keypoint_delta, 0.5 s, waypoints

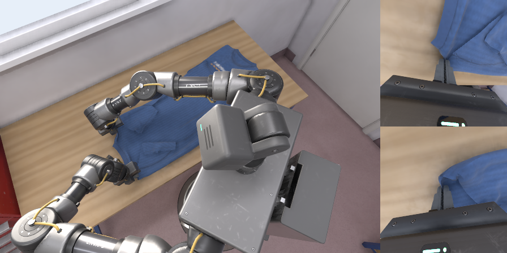R -400 996 435, -12 97 21, 85 0 53, 3. L -271 995 201, 17 98 11, 83 -20 52, 2. Base. Camera 1021, -2 91 41, 100 2 0

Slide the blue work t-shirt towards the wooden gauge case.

R506500512498501498506501502 L502500510496502497503500502 B500500522
